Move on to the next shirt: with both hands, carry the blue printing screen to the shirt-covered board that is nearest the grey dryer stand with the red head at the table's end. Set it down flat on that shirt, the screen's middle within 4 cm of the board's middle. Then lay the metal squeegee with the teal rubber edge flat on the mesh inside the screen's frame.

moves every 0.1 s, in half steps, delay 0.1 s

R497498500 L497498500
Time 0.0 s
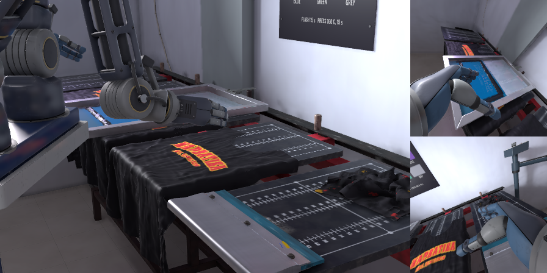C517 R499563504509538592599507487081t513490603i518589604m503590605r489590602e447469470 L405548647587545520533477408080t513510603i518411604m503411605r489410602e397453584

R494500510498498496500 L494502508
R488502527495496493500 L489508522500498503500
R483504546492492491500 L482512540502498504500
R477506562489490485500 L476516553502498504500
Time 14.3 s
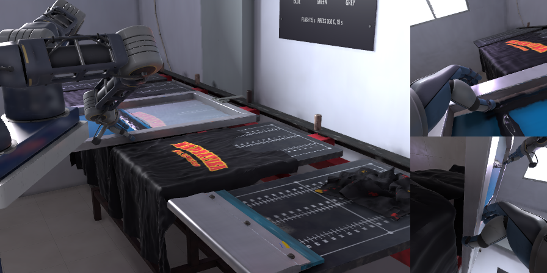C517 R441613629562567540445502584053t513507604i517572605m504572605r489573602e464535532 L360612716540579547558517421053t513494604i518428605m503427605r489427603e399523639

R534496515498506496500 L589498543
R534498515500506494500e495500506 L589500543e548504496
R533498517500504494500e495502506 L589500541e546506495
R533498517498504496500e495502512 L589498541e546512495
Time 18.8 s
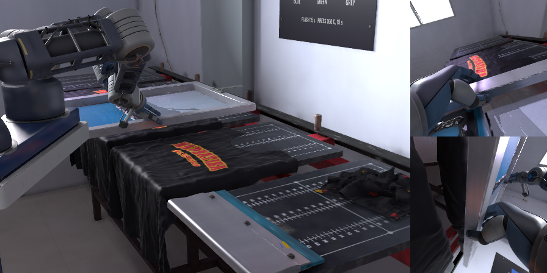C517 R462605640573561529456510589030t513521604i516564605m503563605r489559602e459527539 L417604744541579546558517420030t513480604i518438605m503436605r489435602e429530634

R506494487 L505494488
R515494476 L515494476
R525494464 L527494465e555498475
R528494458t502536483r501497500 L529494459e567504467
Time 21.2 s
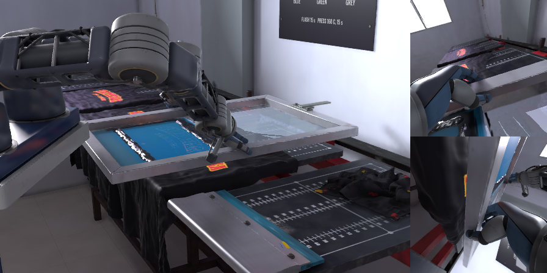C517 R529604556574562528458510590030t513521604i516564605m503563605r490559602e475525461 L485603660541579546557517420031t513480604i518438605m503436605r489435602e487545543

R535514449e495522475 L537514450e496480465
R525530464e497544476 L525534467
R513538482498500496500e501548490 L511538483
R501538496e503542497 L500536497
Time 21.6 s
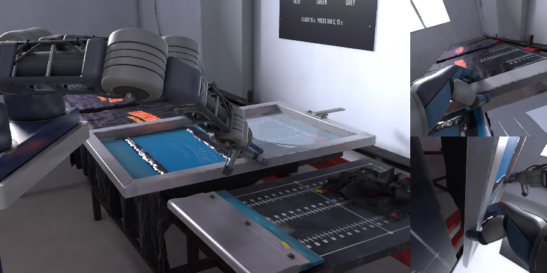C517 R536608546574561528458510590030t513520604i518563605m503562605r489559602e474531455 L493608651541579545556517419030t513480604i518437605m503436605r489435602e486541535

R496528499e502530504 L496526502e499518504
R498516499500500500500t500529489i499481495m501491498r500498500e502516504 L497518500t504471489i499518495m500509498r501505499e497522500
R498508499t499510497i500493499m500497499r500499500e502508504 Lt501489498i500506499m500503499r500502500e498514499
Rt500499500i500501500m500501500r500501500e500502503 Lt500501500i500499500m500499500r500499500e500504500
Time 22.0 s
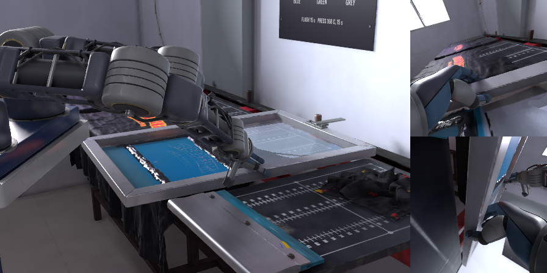C517 R536614546574561528458510590031t513520604i517563605m504563605r489559602e474538454 L493614651541579546556517419031t513481604i518437605m503436605r489435602e485548534

Rt501497500i501503500m500503500r500503500 L497498500500500500500t500503500i500497500m500497500r500496500e502492501
R496502499t501496500i501505500m500505500r500506500 Lt500504499i500495500m500495500r500494500e502492504
Rt500482500i501516500m500516500r500516500 Lt501516499i500485500m500487500r500487500
Rt499485500i501518499m500511500r500513500 Lt500517499i500490500m500491500r500492500
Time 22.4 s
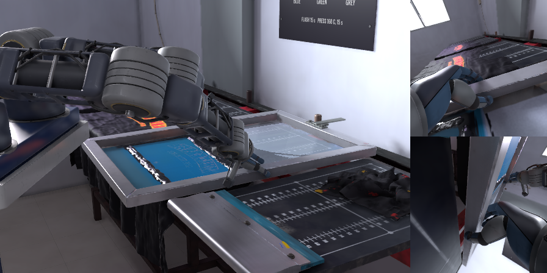C517 R536614546574561527458510590043t514513605i517568606m503570605r489566603e474538454 L493614651541579546556517419045t513488604i518430606m503430605r489428603e485547535

Rt499490500i501518499m500505500r500509500 Lt500510500i500495500m500496500r500497499
Rt499498500i502512498 Lt499501501
hold
Rt500501500m500499500 Lt499497501
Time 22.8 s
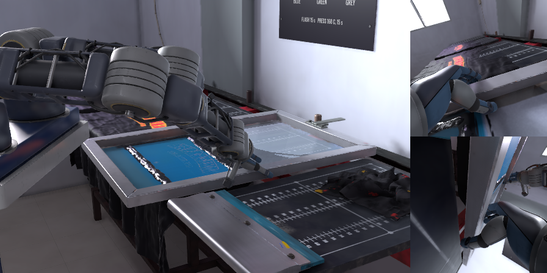C517 R536614546574561528458510590064t513503605i516584604m503575605r489575603e474538454 L493614651541579546556517419060t513498604i518425606m503425605r489425602e485547535

Ri503502500
Ri503500500
Ri503498501 Lt499498500
Ri503498501
Ri504497501 Lt499499499
Ri504496501 Lt499499499
hold
Ri503495501 Lt499500500
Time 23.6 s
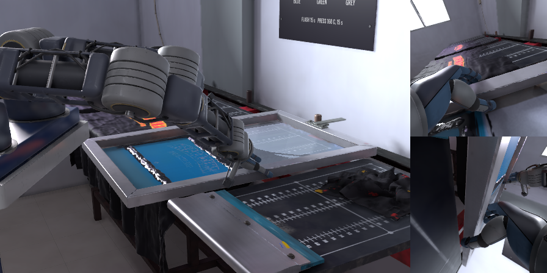C517 R536614546574561528458509590062t513504605i517582605m503575605r489575603e474538454 L493614651541579546556517419056t513495604i518425606m503425605r489425602e485547535

Ri503495500 Lt500501500
Ri503494500
L497498500
Ri503495501 Lt500502501
hold
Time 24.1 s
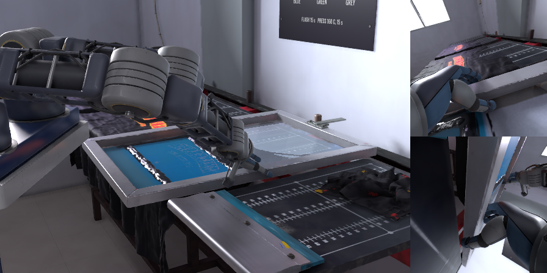C517 R536614546574561528458509590060t513504605i517579605m503575605r489575603e474538454 L493614651541579546556517419057t513496604i518425606m503425605r489425602e485547535

Lt500501500
R498504499
hold
hold
hold
Ri503495501 Lt499500500
L499500502
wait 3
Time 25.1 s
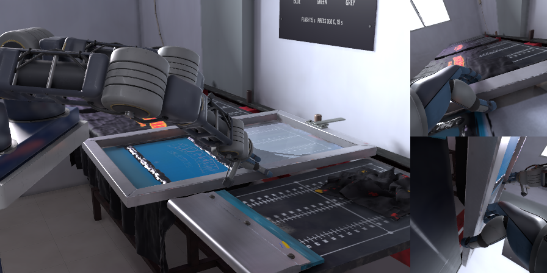C517 R536614546574561528458509590060t513504605i518578605m503575605r489575603e474538454 L493614651541579546556517419058t513496604i518425606m503425605r489425602e485547535

hold
R498490496 L497482503t499501500i500499500m500498500r500499500
R495476493 L496464505t499503500i500497500m500497500r500497500
R491464489503506500500i501499500 L494452508
R486460486507512501500i498499500 L491452511t500503500i500497500m500497500r500497500
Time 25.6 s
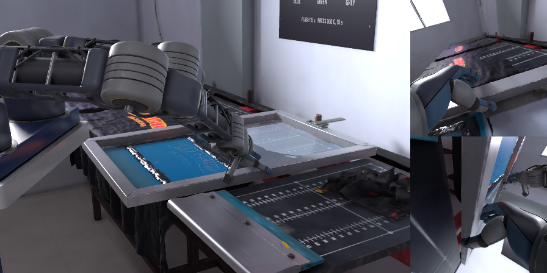C517 R535610545574561527460509591058t513504605i520574606m503575605r489575603e473534453 L493608652541579545556517419062t512498604i518423606m503423605r489422602e486543535

R484462482513522500500i497500499 L491456514
R483466480517528499500 L491460516t500503500i500498500m500497500r500497500
R479470475520532498500e475528445 L490462518500498500500
R478470471520532498500i500501500e471536442 L489464519500496500500t500503500i500497500m500497500r500497500
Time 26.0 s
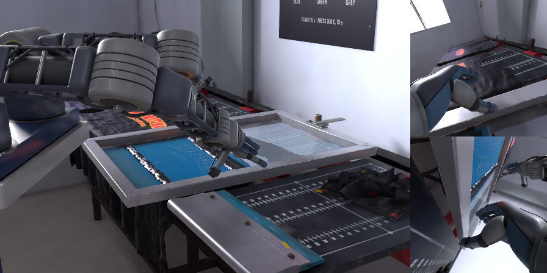C517 R532603540579558519478498597058t513504605i517574605m503575605r489575603e469535443 L491599655541579546557517419068t512501604i518421606m503420605r489419602e487536538

R475472468520532498500 L486466522501496498500
R473474467521530497500 L487466525501496498500t501502500i500497500m500497500r500498500
R471476463521530497500 L487468528500494500500
R471474457519530495500 L486468530500494500500t500503500i500498500m500497500r500497500
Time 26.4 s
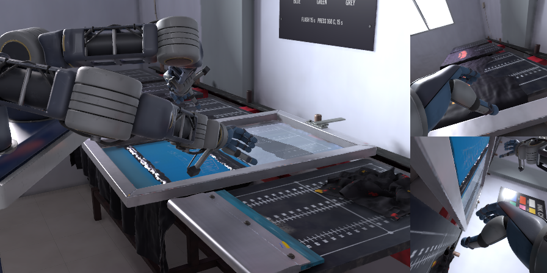C517 R527597532583555509500483599058t513504605i518575605m503575605r489575603e462544432 L489593661540579547560517422074t513504604i518417606m503417605r489417602e487528543

R468474455521530494500e453562453 L483468533500494500500
R464478449522530495500e449560455 L482468534500494500500t500503500i500497500m500497500r500497500
R461480447522530495500e451550462 L482468537500492500500
R461480444522530492500e454534464 L481470539500492500500t500502499i499497499m500497500r500497500
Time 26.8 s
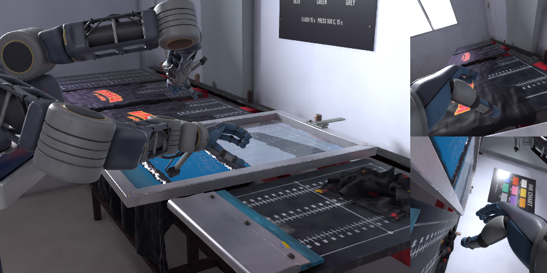C517 R520592521585552499521468592058t513504605i518575605m503575605r489575603e452555422 L485586668537579549563517425080t513508604i518414605m503414605r489414602e486519552

R459482440523528491500e450532463 L479472540500490500500
R456484437523528491500e447530463 L478472542500490500500t500503499i500496499m500497500r501497500
R454488433525526492500e444522464 L478470544500490500500
R453490429525526492500e448502462 L476472548500490500500r500499500
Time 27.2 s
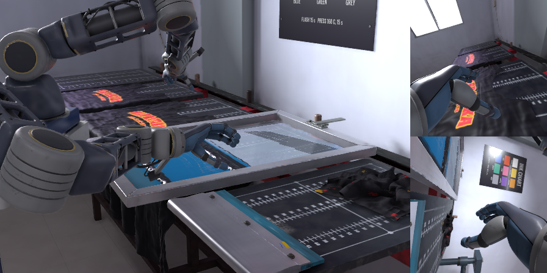C517 R512589507587548490536451579058t513504605i518575605m503575605r489575603e441561414 L481580677533579552569518429080t512510603i518411604m503411606r490410602e482508563

R452494423526524491500e438506461 L477472549500488500500
R451496422527522489500e430508459 L477474549500488500500
R450502419530518489500e418512460 L476474550501490498500
R450508419532516490500e407518464 L476478548501490498500
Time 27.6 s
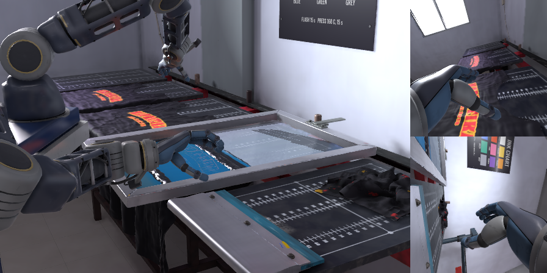C517 R502588491589544486543433560058t513504605i518575605m503575605r489575603e426562405 L476575688529578555574518435080t512511603i518411604m503410606r489410602e475499576

R453516422532514490500e412510468 L478480542500492500500
R458522423535510490500e414506475 L481482539498494499500
R465532429536506491500e412518484 L487488528498496499500
R471540439536504494500e421526491 L491492516
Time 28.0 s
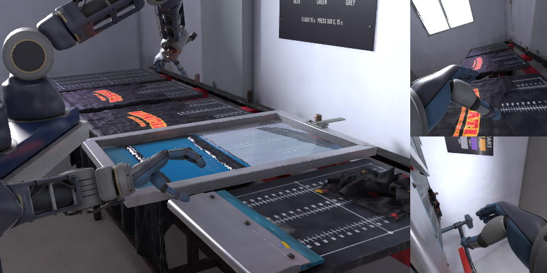C517 R493593474590542490542418538058t513504605i518575605m503575605r489575603e406565399 L472572696527579556577517439080t512511603i518411604m503410606r489410602e469496585

R479548451535502496500e459514497 L495496506500498500500
R488552461535498496500e486510501
R499550476531498497500e498518506 L497498500
R505548488526498501500e512520510
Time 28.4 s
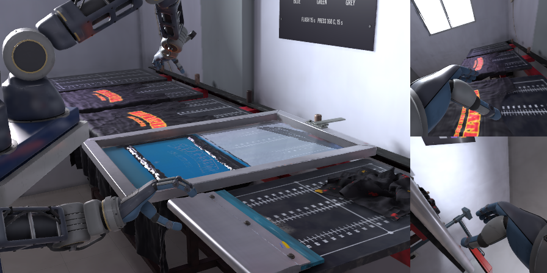C517 R491604466591540500540410516058t513504605i518575605m503575605r489575603e401569399 L472571696526579556578517440080t512511603i518411604m503410606r489410602e469495586

R507542498516498500500e531512510
R507534501e529510509
R504518501
R500506500
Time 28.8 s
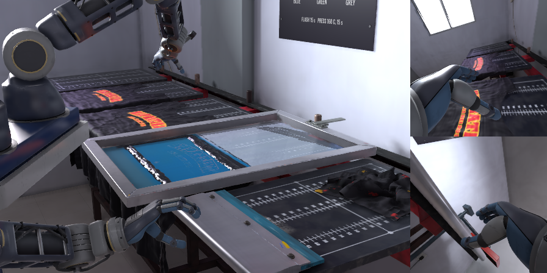C517 R493611466591540504540409510058t513504605i518575605m503575605r489575603e405571401 L472571696526579556578517440080t512511603i518411604m503410606r489410602e469495586

hold
R499498502
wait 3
R497498503
hold
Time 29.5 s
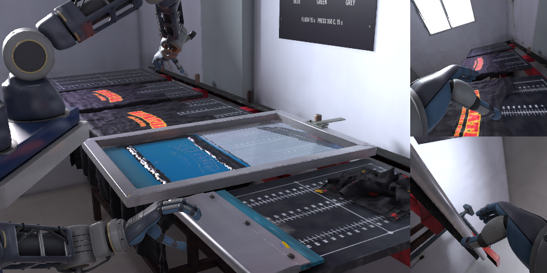C517 R493612466591541504540409510058t513504605i518575605m503575605r489575603e405571401 L472571696526579556578517440080t512511603i518411604m503410606r489410602e469495586

hold
hold
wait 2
R508502499t500504500i500495500m500495500r500496500e514496502
R520508498e533494504
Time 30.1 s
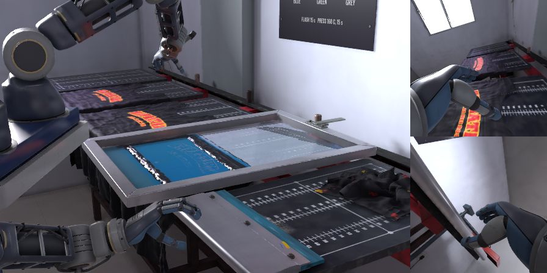C517 R493612467591541504540409510058t513504605i518575605m503575605r489575603e406571401 L472571696526579556578517440080t512511603i518411604m503410606r489410602e469495586

R528512498t500504500i500495500m500495500r500496500e546490507
R533514499502500501500t500504500i500496500m500495500r500495500e543496510
R530512502t500504500m500497500e539498512
R527512502t500501500i500499500m500499500e534498510
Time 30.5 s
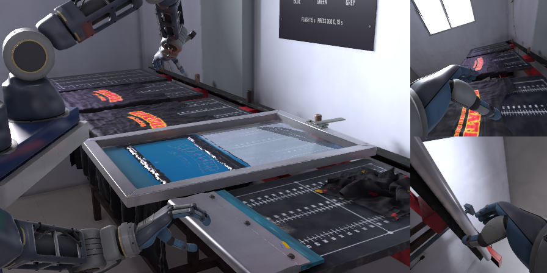C517 R499615466591541504540409510047t513509605i518568605m503568605r489569603e415570403 L472571696526579556578517440080t512511603i518411604m503410606r489410602e469495586

R520506501t500508499i500495499m500497499e529494509
R513504500t499500500i500499500m500499500e525494508
Rt500508499i500495500m500497500e516494503
Rt500498500i500502500m500501500
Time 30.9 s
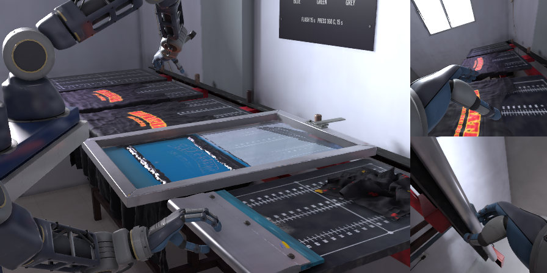C517 R503616467591541504540409510040t513513604i518565605m504566605r489567603e420569405 L472571696526579556578517440080t512511603i518411604m503410606r489410602e469495586

Ri500502500m500501500
Rt500504500i500496500m500495500r500495500
Rt500505500i500495500m500495500
Rm500495500r500494500
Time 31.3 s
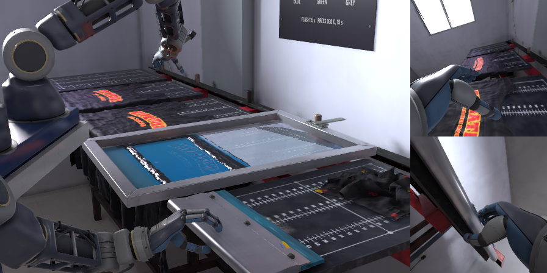C517 R503616466591541504540409510036t513515604i518563605m504563605r489565603e421569405 L472571696526579556578517440080t512511603i518411604m503410606r489410602e469495586

Rt500504500i500496500m500495500r500494500
Ri500496500m500495500r500494500
Rt500503500i500496500m500495500r500494500
Rt500503500i500496500m500501500r500494500
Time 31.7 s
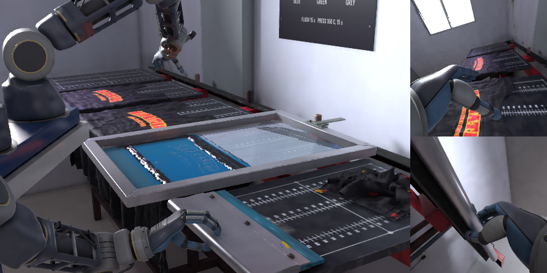C517 R503616467591541504540409510026t513520604i518558605m504559605r489557603e420569405 L472571696526579556578517440080t512511603i518411604m503410606r489410602e469495586

Rt500504500i500496500r500494499
Rt500499500i500498500m500501499r501499499
Rt501514496i500493498m500494498r501496499
Rt503529489i499485495m500489497r501494498
Rt505538481i499478491m500487496r501493498
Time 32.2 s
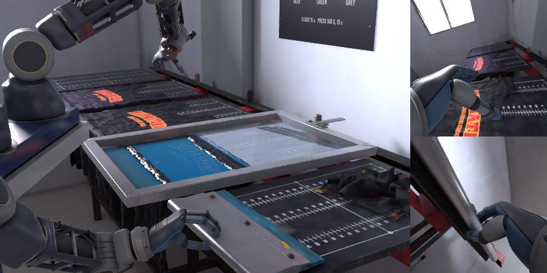C517 R503616466591541504540409510022t513522604i518555605m503558605r489555603e420569405 L472571696526579556578517440080t512511603i518411604m503410606r489410602e469495586

Rt504537481r501492497
Ri500479491m501487496
hold
Rr500493498
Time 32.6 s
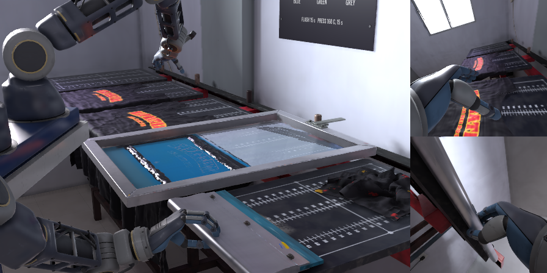C517 R503616466592540504540409510019t514524604i519555605m504557605r490555602e420569405 L472571696526579556578517440080t512511603i518411604m503410606r489410602e469495586

Rm500487495
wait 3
R500498500
R500488500
R502476501
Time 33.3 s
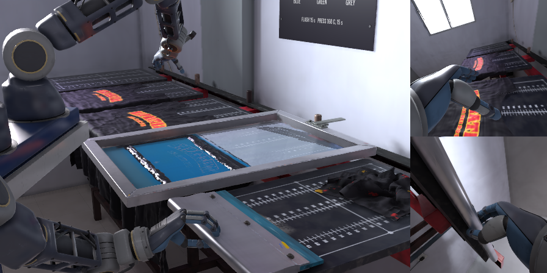C517 R503615467592540504540409510019t514524604i520554605m503557605r489555602e421568405 L472571696526579556578517440080t512511603i518411604m503410606r489410602e469495586

R502456501
R503438503
R503424503
R505422504r501492497
